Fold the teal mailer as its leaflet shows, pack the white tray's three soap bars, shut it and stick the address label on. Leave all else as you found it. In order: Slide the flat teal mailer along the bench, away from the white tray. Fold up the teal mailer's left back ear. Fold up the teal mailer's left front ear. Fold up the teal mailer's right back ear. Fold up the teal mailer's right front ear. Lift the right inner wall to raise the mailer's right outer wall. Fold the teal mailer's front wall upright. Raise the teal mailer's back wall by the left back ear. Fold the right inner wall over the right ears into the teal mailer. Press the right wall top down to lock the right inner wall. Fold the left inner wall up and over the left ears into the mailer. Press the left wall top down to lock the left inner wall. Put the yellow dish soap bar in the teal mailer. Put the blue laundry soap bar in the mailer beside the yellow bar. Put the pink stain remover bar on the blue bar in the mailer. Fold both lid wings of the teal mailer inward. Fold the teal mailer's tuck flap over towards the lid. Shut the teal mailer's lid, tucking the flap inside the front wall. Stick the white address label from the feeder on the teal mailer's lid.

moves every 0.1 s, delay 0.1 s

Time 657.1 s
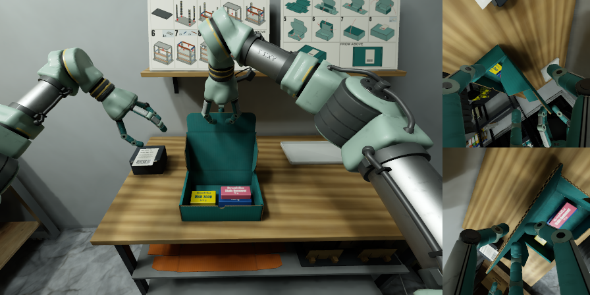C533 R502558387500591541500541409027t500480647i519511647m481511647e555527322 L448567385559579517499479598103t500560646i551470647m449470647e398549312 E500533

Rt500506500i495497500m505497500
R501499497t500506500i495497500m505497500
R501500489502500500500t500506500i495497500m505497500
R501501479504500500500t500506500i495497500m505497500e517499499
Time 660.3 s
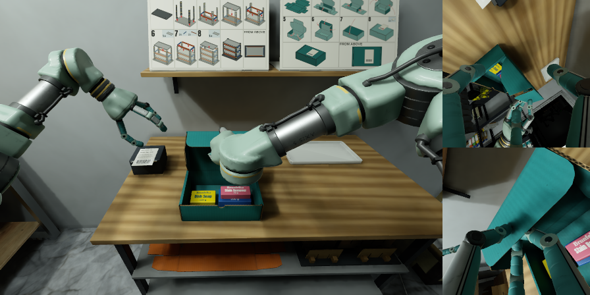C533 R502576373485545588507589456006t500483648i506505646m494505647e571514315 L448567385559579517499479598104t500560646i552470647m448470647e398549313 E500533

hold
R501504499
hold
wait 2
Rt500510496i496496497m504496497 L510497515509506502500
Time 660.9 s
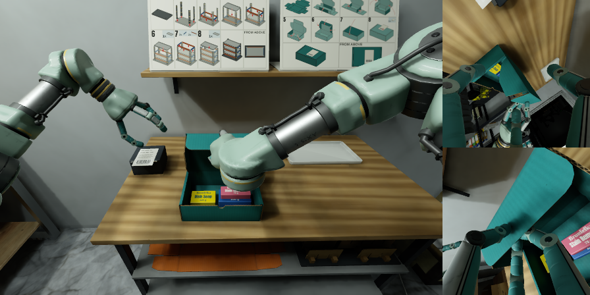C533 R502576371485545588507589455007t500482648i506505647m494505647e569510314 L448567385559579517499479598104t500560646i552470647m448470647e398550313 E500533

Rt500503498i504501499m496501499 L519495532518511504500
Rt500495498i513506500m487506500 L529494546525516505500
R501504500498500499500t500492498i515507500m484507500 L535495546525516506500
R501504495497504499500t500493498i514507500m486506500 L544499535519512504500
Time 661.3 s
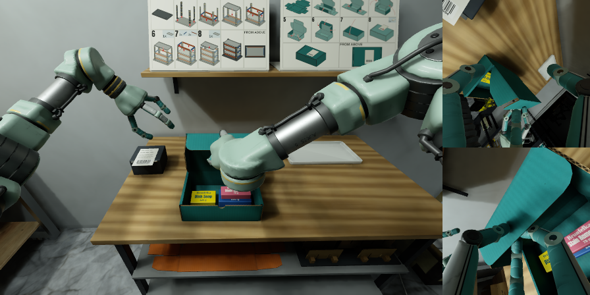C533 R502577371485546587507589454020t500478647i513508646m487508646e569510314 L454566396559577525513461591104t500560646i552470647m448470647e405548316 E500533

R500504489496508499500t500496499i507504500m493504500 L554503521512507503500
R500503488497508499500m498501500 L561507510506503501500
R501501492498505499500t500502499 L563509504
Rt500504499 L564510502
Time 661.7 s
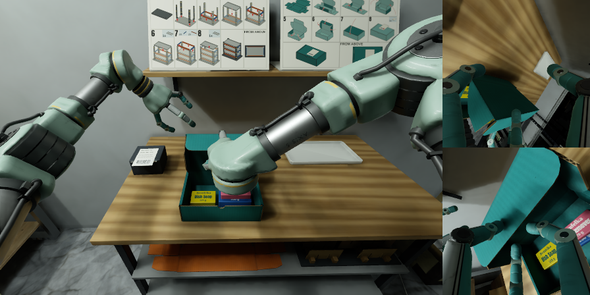C533 R502579368492549587505587451039t500469647i523513646m477513646e565509314 L472568404559575530522450584104t500560646i552470647m448470647e419547322 E500533

Rt500505499 L566510501
Rt500505499 L566512500
R501500500t500506499 L561514498
R501500500t500506499 L542510497
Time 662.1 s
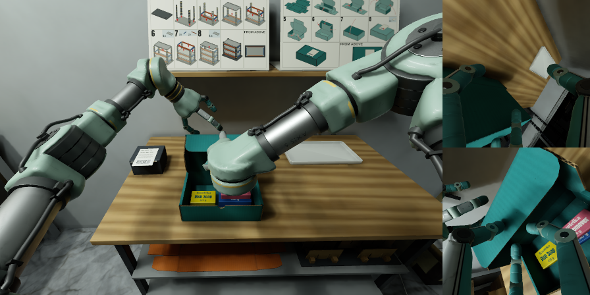C533 R502579368492550586505587450038t500471647i523513646m478513646e565509313 L494572405559575530522449583104t500560646i552470647m448470647e431549325 E500533

Rt500506499
L505499498
Rt500505499
hold
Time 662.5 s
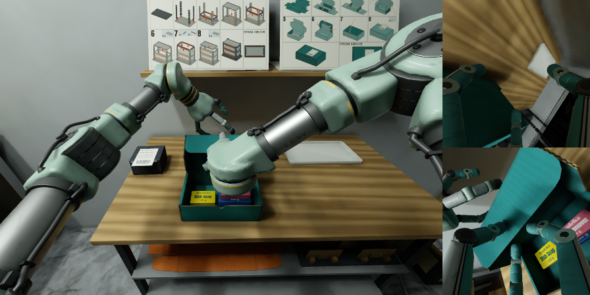C533 R502579368492550586505587450036t500474646i523513646m478513646e564509313 L502574405558575530522449583104t500560646i552470647m448470647e437551326 E500533

L501499496499500500500
L501501488495502503500
R501500499 L500503479491505505500
R501504491498500500500 L500507474491505506500
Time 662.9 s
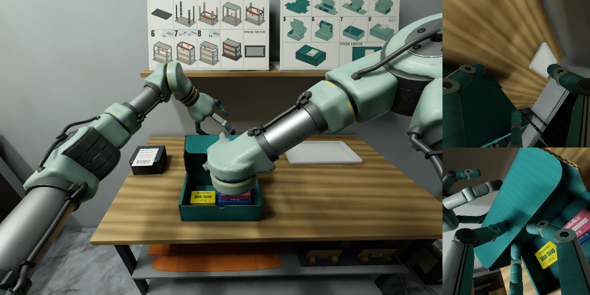C533 R502579368493550586505587450036t500475646i523513646m478513646e564509313 L502574403558577528523452585104t500560646i552470647m448470647e437551326 E500533

R500509481497500500500t500503500 L501512474493504505500e497507500
R500514474496500500500 L501517476495502503500
R499516472496500499500 L501519478496502502500
R499516475495500499500t500503499 L500522483497502501500
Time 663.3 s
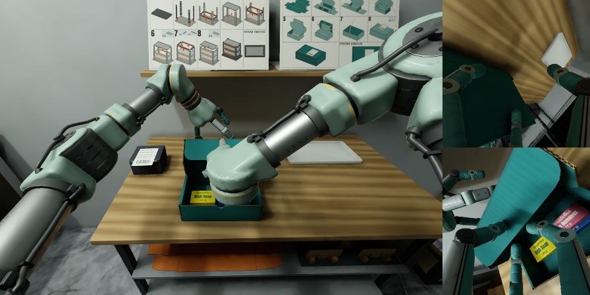C533 R502581362492552585504585448036t500474647i523513646m478513646e563509314 L502579395555582518530461587104t500560646i552470647m448470647e436551326 E500533

R500517477495500499500e493505504 L500526487
R500518479495500500500e494506504 L501530490
R501519480495500500500 L500532493
R500523479494500500500t500502499 L498537498499503495500
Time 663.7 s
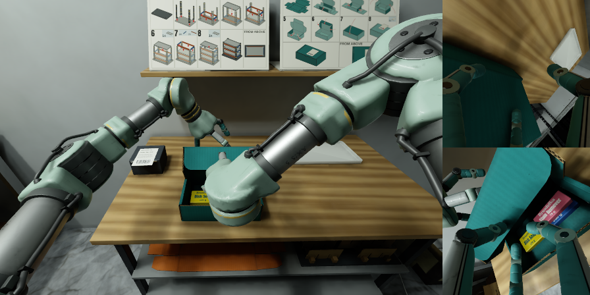C533 R502587354493557582505582444036t500475647i523513646m478513646e560510314 L502588390554582516531463587104t500560646i552470647m448471647e431558326 E500533

R500527478492500499500 L496541504498505491500m500498500
R500525482492500499500 L496535503497502492500
R500519488493500499500t500500499 L499522499497496498500
R500513493495500500500t500499500 L502509494498492503500m500496499
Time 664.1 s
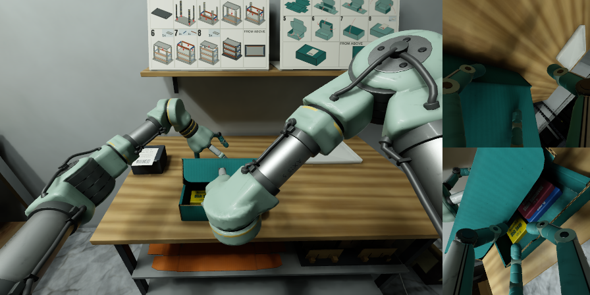C533 R502596347493563577506577437034t500477646i523513646m478513646e558513316 L501600391561578511531463588104t500560646i552470647m448472647e430568325 E500533

R500512494495499500500t500498501 L503505493499490506500
R500515494493499500500t500498501 L504504493501495507500m500495500
R500517495491500499500t500497501 L504503493503500507500
R501513497 L504502494m499494500
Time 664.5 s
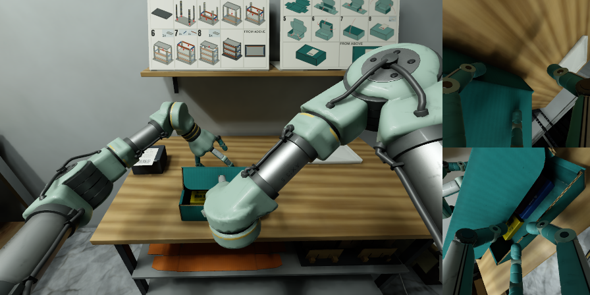C533 R502601345493568573506573432035t500476645i523513646m478513646e558517318 L501602390555582516525465590103t500560646i553472647m448472646e429569324 E500533

Rt500496502 L503502495502502503500i499497500
R501500500499500500500 Lm499493500
Rt500496502 Li499496500
R501498500 L502501497i498496500m499492500
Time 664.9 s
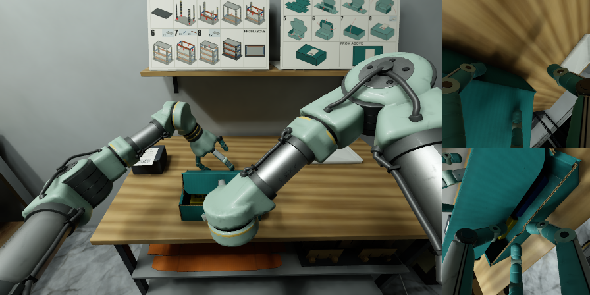C533 R502604344494572569507569428035t500476646i523513646m478513646e559520319 L502602389554583517528464589103t500560646i553472647m448473646e429569324 E500533

R501499500t500495501 L502501496501500502500m499491500
R501504497497500500500e501503501 L503502494504503505500i498496500
R501509494493500499500 L505504491507505508500m499490500
R500511492489500499500t500496502 L505505491508506510500i498496499
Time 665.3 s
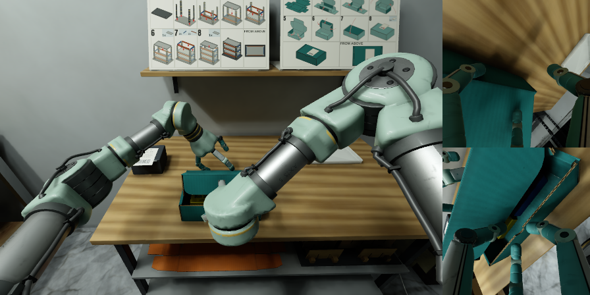C533 R502605343494573568507568427036t500474646i523513646m478513646e560520319 L502602389552583518530463588103t500560646i552470647m448473646e429568324 E500533

R501509491488500499500t500496502 L505506491508505510500
R502500488489500500500 L504505494506504508500i499497500m499488500
R504490485491500500500 L503505494
R506483483491500499500 L502504495503502504500m498487500
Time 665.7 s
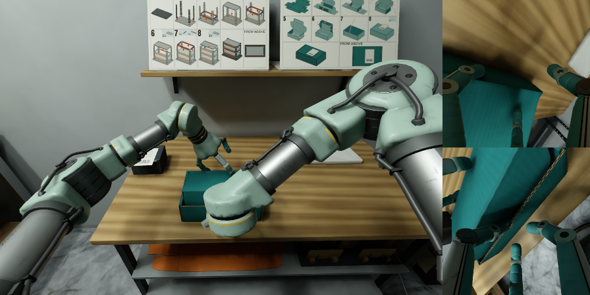C533 R502608340495581558508559419036t500474647i523513646m478513646e562522320 L502603388546586522538459583103t500560646i551469646m449473646e428567324 E500533

R508481483491500499500t500498500 L502503495503502503500i500499500m498487500
R515482485489500499500 L501501496505504504500
R524484489487500499500t500502499 L502499496506505505500i501502500
R531484491486500499500t500503499 L502498496508507507500
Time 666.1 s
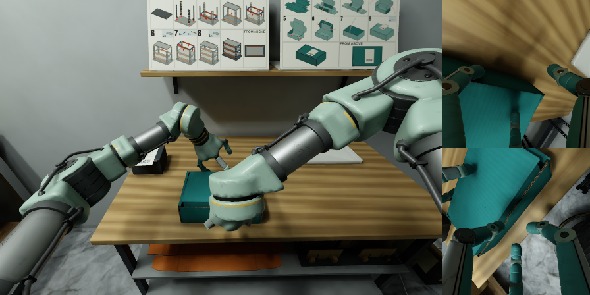C533 R506603334496588548508548413038t500471648i523513646m478513646e567518318 L503604387544587523542458580107t500560646i551467646m446466647e428567324 E500533

R533485492486500499500 L502496495509507509500m501495499
R531487496489500499500 L503493489513504514500i500501500m502496499
R529490501493500499500e533497487 L503489483515498519500m502498500
R528492505496500499500e529499488 L502491476506488518500m502498500
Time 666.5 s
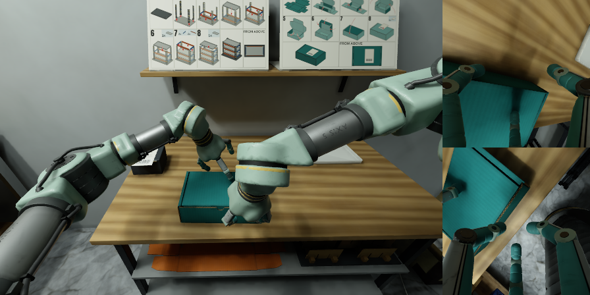C533 R516598332497594534509534406036t500474647i523513646m478513646e582516313 L503602385535588531551454573106t500560646i552469646m447466646e428564325 E500533

R528493507497500499500e528498487 L500496473494477513500m501497500
R528492507497500499500 L498501472485469508500m499498500
R528492508497500500500 L498502473481466506500m499499500
R527492507497500500500 L497502473480466505500e525493503
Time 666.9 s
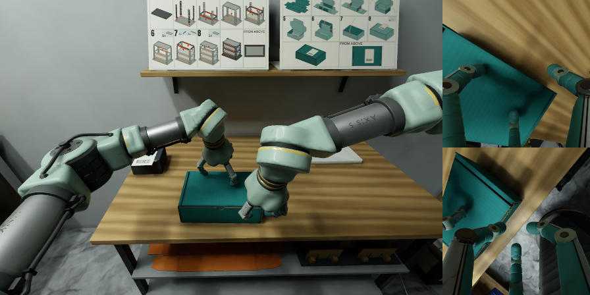C533 R526596334497595530509530405036t500474647i523513646m478513646e592515309 L503602377513594531536466587105t500560646i552470646m450466647e432556326 E500533

R527493507497500500500 L497501472481467504500m499500500
R527492506 L497502466486475503500m499504500
R526493506498500499500 L498505462491483502500
R518495504 L498507469495492501500
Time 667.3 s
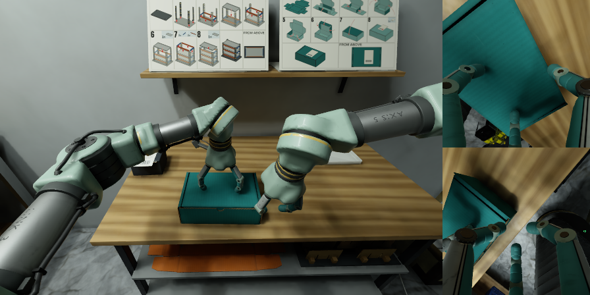C533 R535595337497596527509527404036t500474647i523513646m478513646e601516304 L502604366501599513504487599105t500560646i552470646m448468647e439555327 E500533

L498508483
R501498499 L499507494
hold
hold
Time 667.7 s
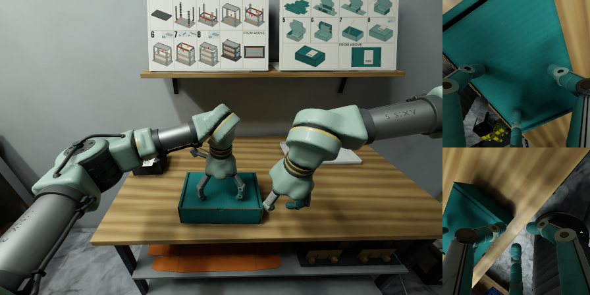C533 R539594338498596526509526404036t500474647i523513646m478513646e604516302 L501607360500599510499490599104t500560646i552470646m448470647e437557327 E500533

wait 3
R498499500
R497499500
hold
hold
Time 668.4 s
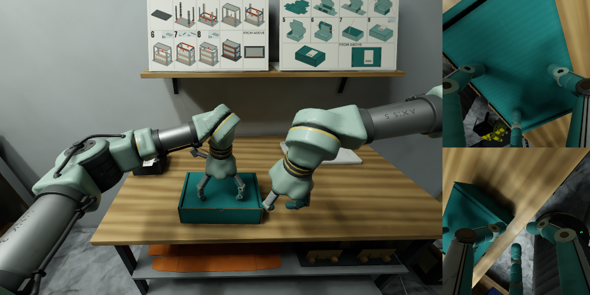C533 R539594338498596526509526404036t500474647i523513646m478513646e604516302 L501607360500600510499490600104t500560646i552470646m448470647e437557327 E500533

Li499501501
hold
hold
R497498508499501500500 L491480497504504499500t500493500i493504500m507503500
R495497518498502500500 L480463495508509497500t500488500i490505500m511506500
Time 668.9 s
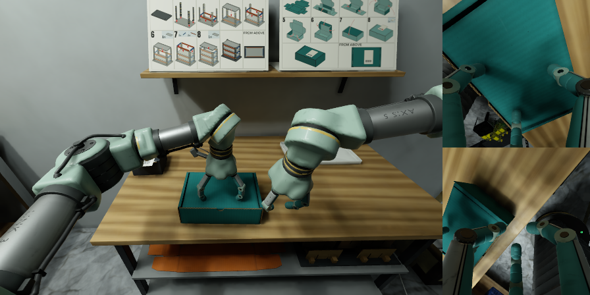C533 R539594338498596526509526404036t500474647i523513646m478513646e604516302 L501606360500600510499490600104t500560646i552470647m448470647e437557327 E500533

R493496526497503500500 L460458490515517493500i490505500m510506500
R492495527497503500500 L443470485521524490500t500493500i490506500m510506500
R492495526497503500500 L431483482525529488500i490506500m510506500
R492495526497503500500 L428488481527531488500t500494500i490506500m510506500
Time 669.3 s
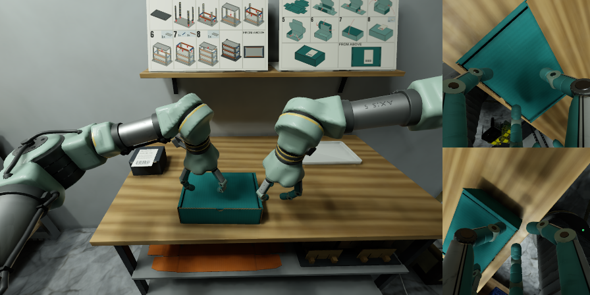C533 R537593346498597523506523403036t500474647i523513646m478513646e600517305 L488595357511596527517472594077t500548646i539477647m461477647e420553323 E500533

R493495527497503499500 L428489480527531488500t500489500i489506500m511506500
R494496527497503499500 L429490480526531489500t500488500i489506500m511506500
R495496527498503500500 L429490481526531489500t500488500i489507500m511506500
R495496525498503500500 L433491483525529490500t500488500i490506500m510506500
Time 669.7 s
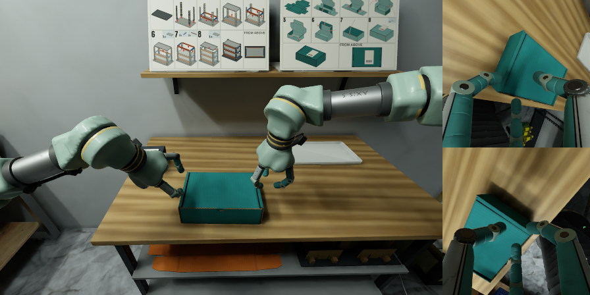C533 R535592354500598519503519402036t500474647i523513646m478513646e595518309 L468592352534583544540444573053t500537647i528483647m472484647e385563302 E500533

R497497517 L452492488519520492500t500488500i495503500m505503500
R499498508 L475494494t500498499i496502498m504502498
R501499502 Lt500490496i484509493m515509493
Lt500497500i496502499m503502499
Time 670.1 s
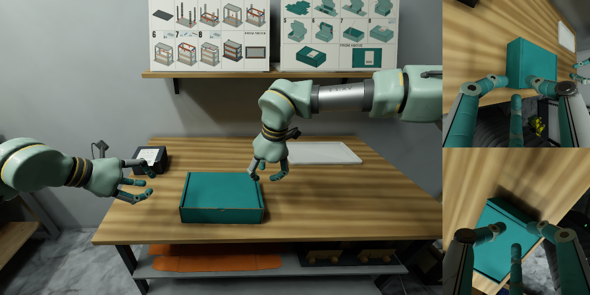C533 R534591362500599517501517401036t500474647i523513646m478513646e591519312 L451589349555567550549426545029t500525646i519489646m482489646e367568276 E500533

Lt500489496i488507494m511507494
Lt500502502i507496503m493496503
Lt500502502
R501498498 L499499498
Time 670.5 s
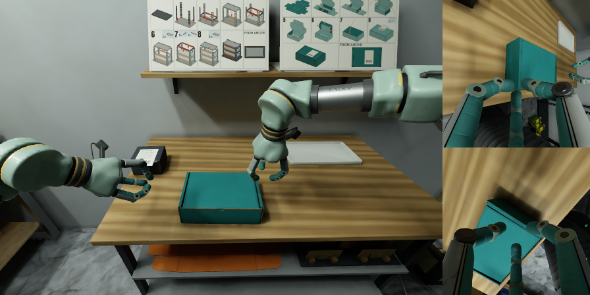C533 R533592362500598517501517402036t500474647i523513646m478513646e590519312 L450589349555567550549426545016t500519645i512493644m487493644e366568275 E500533

Lt500501501
Lm499499501
hold
hold
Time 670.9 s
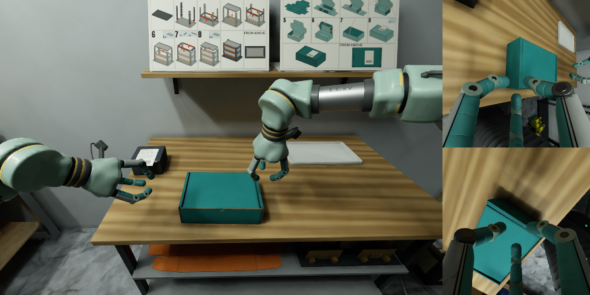C533 R534591362500598517501517402036t500474647i523513646m478513646e591519312 L450589348555567550549426545026t500521647i518490646m482489647e366568275 E500533

hold
L501498499500501500500
L503498499
L506498498501503498500
L511499497502505497500
L515499497503507495500
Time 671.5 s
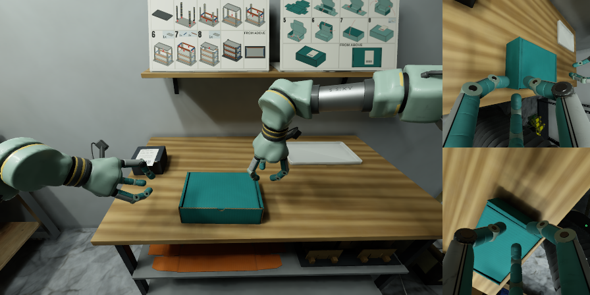C533 R534591362500598517501517402036t500474647i523513646m478513646e591519312 L451589348556567550549425545026t500521647i518490646m482489647e366568275 E500533

L518498496504508493500e502505503
L522497496505509491500e502505503
L524495496505510489500e501505502
L526493496506510487500e503508503
